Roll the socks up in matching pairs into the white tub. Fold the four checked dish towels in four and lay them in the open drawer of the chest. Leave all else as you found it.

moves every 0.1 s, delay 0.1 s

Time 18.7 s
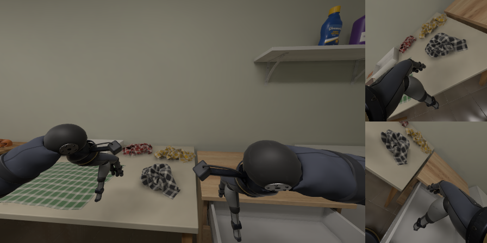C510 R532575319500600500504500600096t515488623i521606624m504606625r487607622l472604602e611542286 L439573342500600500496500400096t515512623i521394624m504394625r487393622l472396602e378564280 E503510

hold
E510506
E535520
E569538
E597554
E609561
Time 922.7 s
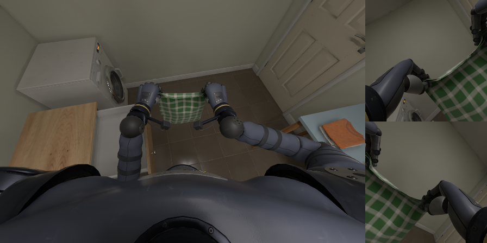C564 R526608336486574566484433572000t515537626i523551626m503553627r487547622l472549609e615601262 L476608336514574565485567427000t516460624i521449626m503452626r488453622l472451610e451628216 E500564

B574500500
B573500501
B573501501
B571500501
B569500499
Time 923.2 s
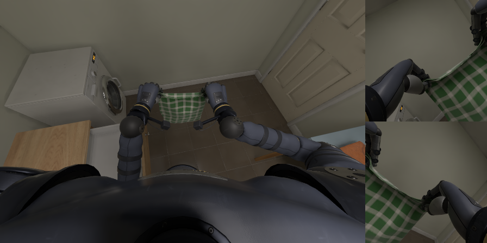C564 R526608336486574566484433572000t515537626i523551626m503553627r487547622l472549609e615601266 L476608336514574565485567427000t516460624i521449626m503452626r488453622l472451610e451628219 E500564

B567500499
B564500500
B561500500
B558500501
B554500501
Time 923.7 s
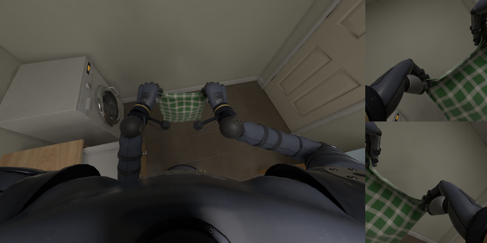C564 R526608336486574566484433572000t515537626i523551626m503553627r487547622l472549609e614601262 L476608336514574565485567427000t516460624i521449626m503452626r488453622l472451610e451628216 E500564

B550500500
B546500500
R500499498 B542500500
B537500500
B532500500
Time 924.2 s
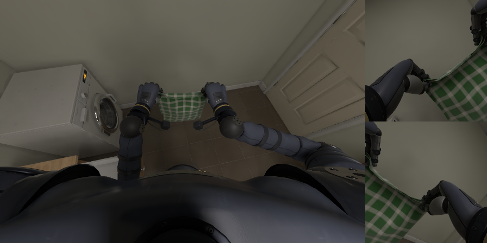C564 R526608336486574566484433572000t515537626i523551626m503553627r487547622l472549609e615601263 L476608336514575565485567427000t516460624i521449626m503452626r488453622l472451610e451628217 E500564

B527500501
B522500501
B517500500
B511500500
B506500500
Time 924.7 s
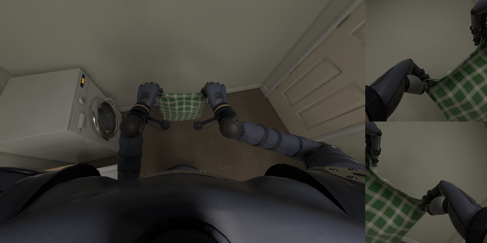C564 R526608336486574566484433572000t515537626i523551626m503553627r487547622l472549609e615601265 L476608336514575565485567427000t516460624i521449626m503452626r488453622l472451610e451628219 E500564

B502500501
B500500505
B499500512
B500500519
B500500524
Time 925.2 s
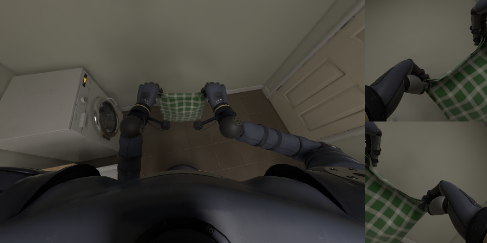C564 R526608336486574566484433572000t515537626i523551626m503553627r487547622l472549609e615601265 L476608336514574565485567427000t516460624i521449626m503452626r488453622l472451610e451628220 E500564

R499500501 B500500529
L499500500500499500500 B500500535
B500500541
R499500500 B500500546
L499500500 B500500551
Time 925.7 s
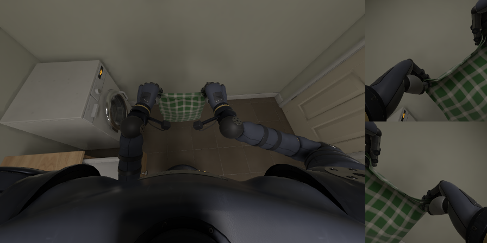C564 R526608336486574566484433572000t515537626i523551626m503553627r487547622l472549609e615601264 L476608336514574565485567427000t516460624i521449626m503452626r488453622l472451610e452628220 E500564

R499500500 B500500556
B500500561
B500500565
B500500568
B500500571
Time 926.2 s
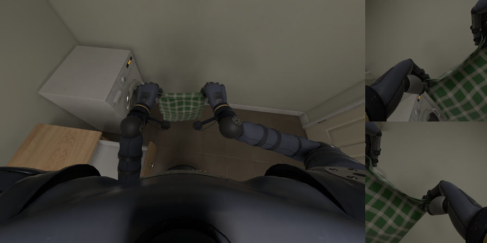C564 R526608336486574566484433572000t515537626i523551626m503553627r487547622l472549609e614601266 L476608336514574565485567427000t517460624i521449626m503453626r488453622l472451610e452628219 E500564

R499500500 B500500575
B500500578
R499500500500499500500 L499500499 B500500580
B500500582
B500500584
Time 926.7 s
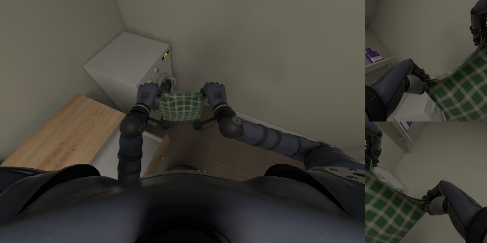C564 R525608336486574566483433572000t515537626i523551626m503553627r487547622l472549609e615601262 L476608336514574565485567427000t517460624i521449626m503453626r488453622l472451610e452628221 E500564

B500500585
B500500586
B500500586
B500500586
B500500585
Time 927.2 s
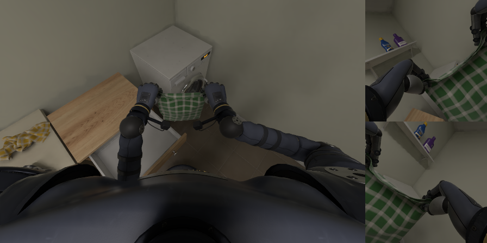C564 R525608336486574566483433572000t515537626i523551626m503553627r487547622l472549609e616601262 L476608336514574565485567427000t517460624i521449626m503453626r488453622l472451610e452628221 E500564

B500500584
B500500583
B500500581
B500500578
B500500575
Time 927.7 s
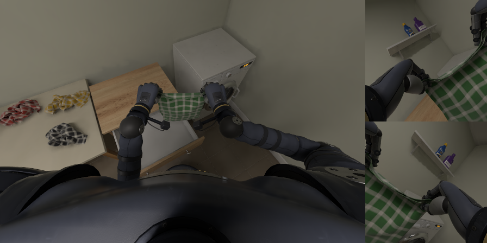C564 R525608336486574566483433572000t515537626i523551626m503553627r487547622l472549609e616601262 L476608336514574565485567427000t517460624i521449626m503453626r488453622l472451610e452628220 E500564

B500500573
B500500569
B500500565
R501499500 B500500560
B500500556
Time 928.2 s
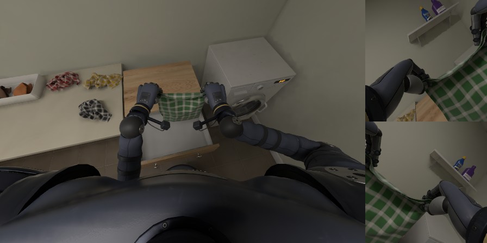C564 R525608336486574566483433572000t515537626i523551626m503553627r487547622l472549609e615601263 L476608336514574565485567427000t517460624i521449626m503453625r488453622l472451610e452628220 E500564

B500500552
B500500547
L501500500 B500500541
B500500535
R501500499 B500500530
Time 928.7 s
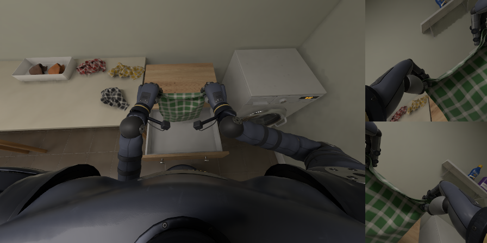C564 R526608336486574566483433572000t515537626i523551626m503553627r487547622l472549609e615601264 L476608336514574565485567427000t517460624i521449626m503453625r488453622l472451610e452628220 E500564

B500500524
B500500518
R501500500500501500500 L501499500 B500500512
B500500506
hold
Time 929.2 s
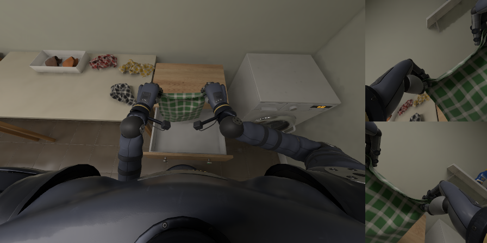C564 R526608336486574566484433572000t515537626i523551626m503553627r487547622l472549609e615601265 L476608336514574565485567427000t517460624i521449626m503453625r488453622l472451610e452628219 E500564

L500500500
hold
hold
hold
R502503495 L502503496
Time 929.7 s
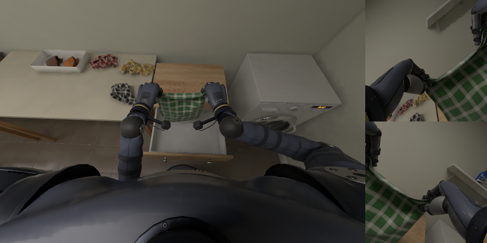C564 R526608336486574566484433572000t515537626i523551626m503553627r487547622l472549609e614601266 L476608336514574565485567427000t517460624i521449626m503453625r488453622l472451610e452628219 E500564

R504506490499500500500 L504506491499500500500e494498490
R505507487 L505507488e487498489
R505508487499501500500 L504508488499500501500e485498489
R505510487498501499500 L504509488499501501500e485497489
R505511487 L505510488498501500500e485496488
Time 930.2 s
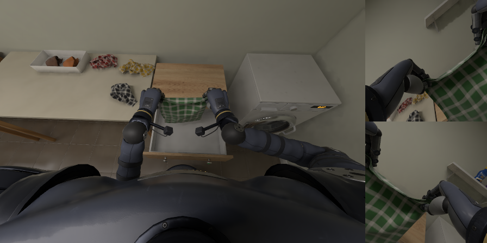C564 R528612331487575565485434574000t515537626i523551626m503553627r487547622l472549609e616601262 L478612331513575564485566426000t517460624i521449626m503453625r488453622l472451610e448627215 E500564

R506511486499500500500 L505512487e486495487
R506513484498500500500 L505513485498500500500e486495485
R506514483498500500500 L506515484498501501500e487494485
R506515483498501500500 L506515484498501501500e487493485
R505517483498501499500 L504517484e487493485
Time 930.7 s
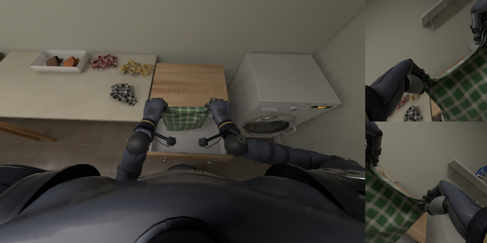C564 R531619322487577562484436576000t515537626i523551626m503553627r487547622l472549609e620600255 L481619323514578562483563424000t517460624i521449626m503453625r488453622l472451610e440625207 E500564

R505519483498501499500 L504518484498501500500e488492484
R504519483497501500500 L504520483e488492485
R504519483 L504520484498501501500e488492487
R503520484498500499500 L502520485497501501500e488492489
R501520485497500499500 L501519485e488492490
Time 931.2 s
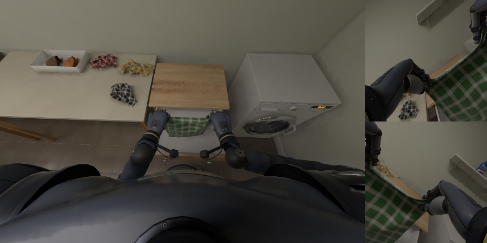C564 R534629313489580559485440578000t515537626i523551626m503553627r487547622l472549609e622599247 L484629315514580559481560422000t517460624i521449626m503453625r488453622l472451610e434620199 E500564

R500520486497501500500 L500519486498500500500e490493490
R500520487498501500500 L500520488497500501500e496493490
R500519489498500499500 L500519489497500501500e502493489
R500518490498500499500 L500518490e504493488
R500517490498500500500 L499517491498500501500e505494489
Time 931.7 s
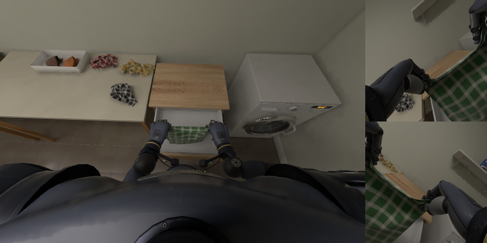C564 R534640306490582556485443581000t515537626i523551626m503553627r487547622l472549609e621601243 L484640307514582555481557420000t517460624i521449626m503453625r488453622l472451610e431616193 E500564

R500516492498500500500 L499516492498500501500e505495491
R499514493498500499500 L500515492498500500500e505496492
R499514493498500499500 L500514493498500500500e505496493
R500513494498500500500 L499513494e504497494
R500512495 L499511495499500501500e504497495
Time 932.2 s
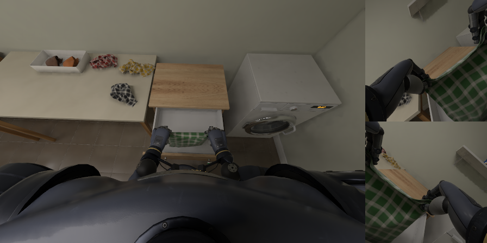C564 R534648302491584553485446583000t515537626i523551626m503553627r487547622l472549609e620602240 L484648303513584552480554418000t517460624i521449626m503453625r488453622l472451610e434613188 E500564

R500507497499500500500 L500507497e503498497
Le501499499
hold
hold
R500504503 L500504503499500500500
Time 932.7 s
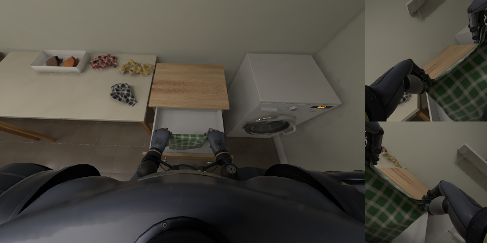C564 R534651301490585552485447584000t515537626i523551626m503553627r487547622l472549609e619603239 L484651302513585552480553418000t517460624i521449626m503453625r488453622l472451610e435613187 E500564

R501508507 L500508506
R501510509499499500500 L499510509499499500500
R500510509498499499500 L499510509499499500500
R500509509t502526489i496485494m502491495 L500510509498500501500
R501509510499500500500t503530487i496483493m502490495 L500509510
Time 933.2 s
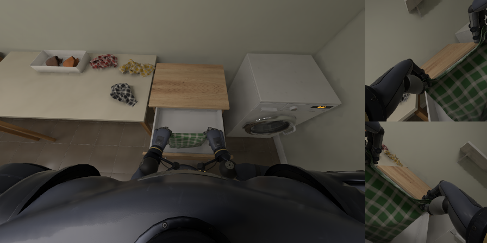C564 R534656304491586551484449584000t515537626i523551626m503553627r487547622l472549609e619604241 L484656306512586550480552417000t517460624i521448626m503453625r488453622l472451610e435615190 E500564

R500508511499500500500t504534484i497480491m502489494 L499508511499500500500
R501507512t506538481i500479490m501488494 L499507512499500500500
R501505514499500500500t505541478i497477489m500487493 L500506513
R501505515t505544475i496475487m500486492 L500505514
R501503516 L500504516
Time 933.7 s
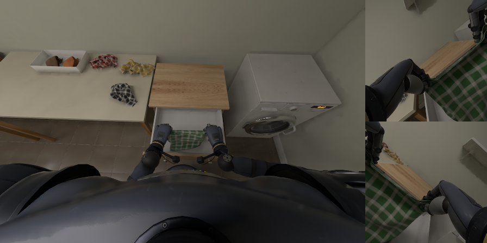C564 R534660311491587549484450585000t515540625i522551626m502550626r487547622l472549609e617605244 L484660312512587549480550416000t517460624i521448626m503453625r488453622l472451610e434620198 E500564

R501503518 L500503518
R501503520m503489494e497501513 L500503520
R501502522 L500502522
R501502523 L500503523
R501502524 L500503524
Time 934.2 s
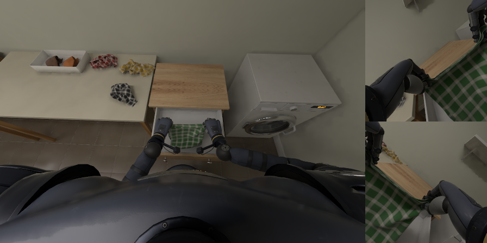C564 R534661322490587549484450585000t515540625i522552626m502549625r487547622l472549609e615606249 L484661323512587549480550416000t517460624i521448626m503453625r488453622l472451610e433624208 E500564

R500503524 L500503524
R501503523 L500503523
R501504523 L500504523
R501506522e494501513 L500505522e499504523
R501508521e494502513 L500508521e500504522
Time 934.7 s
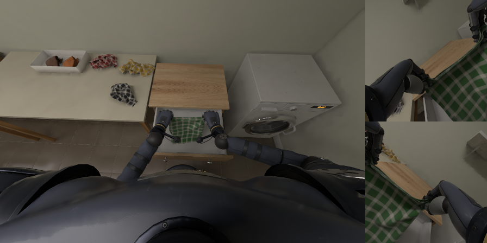C564 R534663335490587549484450585000t515540625i522552626m502548625r487547622l472549609e612607255 L484663336512587549480550416000t517460624i521448626m503453625r488453622l472451610e433628221 E500564

R501510520e493503511 L500510520e503503520
R501512519 L500512519
R501513518 L500513518
R501515517 L500515517
R501515516 L501515516
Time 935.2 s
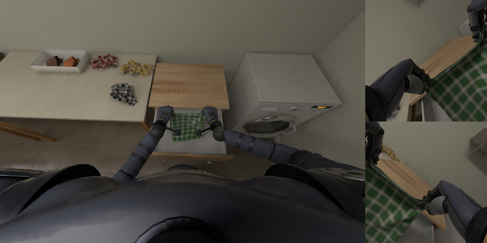C564 R535670345490587549484450585000t515540625i522552626m502548625r487547622l472549609e608609261 L484670346512587549480550416000t517460624i521448626m503453625r488453622l472451610e435629232 E500564

R501514515 L500515515
R501514514 L500514514
R501514512 L500513512
R501513511 L500513510
R500512509 L500512510
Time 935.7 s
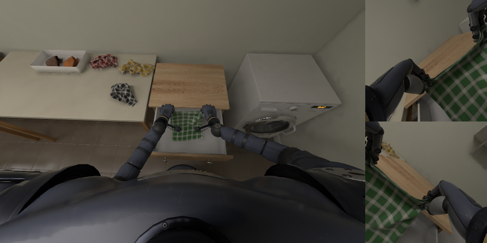C564 R535677353490587549484450585000t515540625i522552626m502548625r487547622l472549609e602612264 L485678354512587549480550416000t517460624i521448626m503453625r488453622l472451610e440630239 E500564

R501512509 L500512509
R501511508e492502507 L500511508
R501511508 L500512507
R500511507 L499511507
R500511506 L499510507
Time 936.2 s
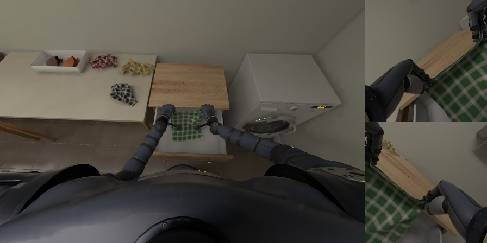C564 R535684358490587549484450585000t515540625i522552626m502549625r487547622l472549609e597614267 L485684359512587549480550416000t517460624i521448626m503453625r488453622l472451610e445630244 E500564

R500510505 L499510506
R501510505 L500510505
R501506503 L500506503
hold
hold
